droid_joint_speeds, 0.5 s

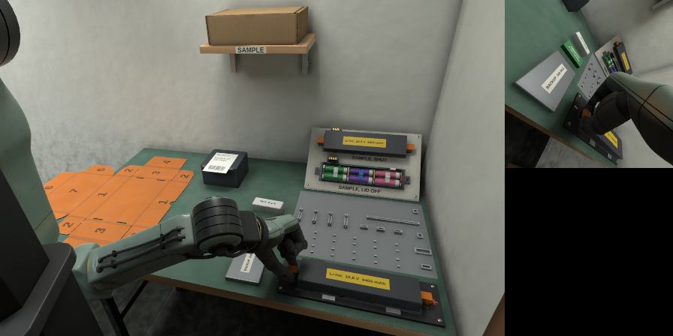R joints 98 -12 127 31 -80 -76, 130 -405 41, -14 -40 -91, 90 -43 5, 4, tips 19 39 149, 21 71 150, 8 53 79, -13 50 69. Torso joints 633. Base. Camera -344 -315 578, 86 -4 -51, -9 -99 -6

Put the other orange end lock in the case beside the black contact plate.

[-0.03, 0.01, -0.02, -0.05, 0.03, 0.05, 1.00, 0.000, 0.000, 0.000, 0.000, 0.000, 0.000, 0.000, 0.000, 0.000, 0.000, 0.000, 0.000, 0.000, 0.000, 0.000, 0.000]
